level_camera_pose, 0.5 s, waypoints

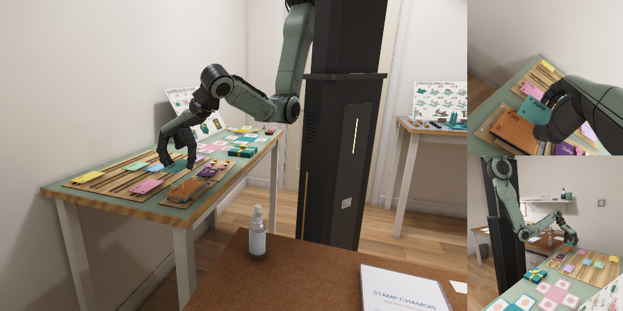R -163 252 744, 0 100 0, -93 0 38, 52, tips 20 21 149, 31 91 150, 8 91 149, -14 51 68. Base. Camera 342, 0 30 95, 100 1 0
R459563436500600500407500538052t500500500i500500500m500500500r500500500 B500500500

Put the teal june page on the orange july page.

R464566428501600500407501538037t500510498i499496499m500495499r500499501
